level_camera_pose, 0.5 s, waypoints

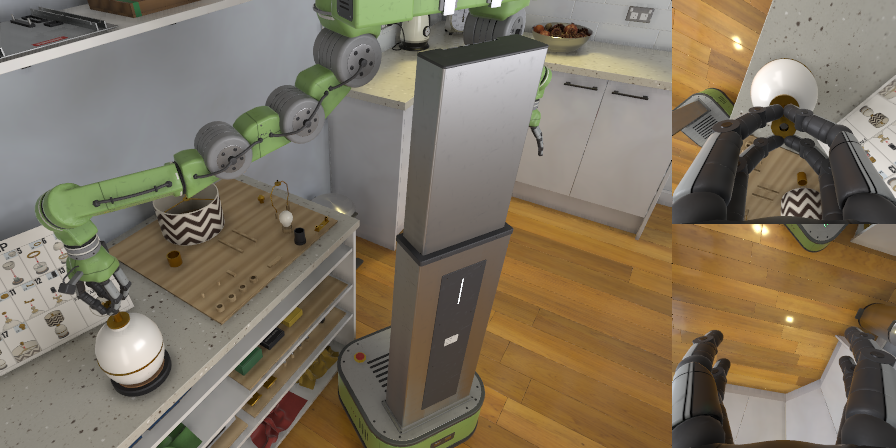R 621 795 1455, 0 100 0, -94 0 34, 126, tips 18 -74 147, 18 74 147, -18 74 147, -18 -74 147. L -504 727 684, 0 100 0, -99 0 16, 0, tips 19 6 146, 18 -8 145, -18 -7 145, -18 8 145. Base. Camera 1734, -2 61 79, 100 3 0
R655699614500600500406500534126t500500500i500500500m500500500r500500500 L374682421500600500401500516000t500500500i500500500m500500500r500500500 B500500500

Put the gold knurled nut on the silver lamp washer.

R655699614500600500406500533126 L374684421500600500400500499000t500495498i500506498m500507497r500494498
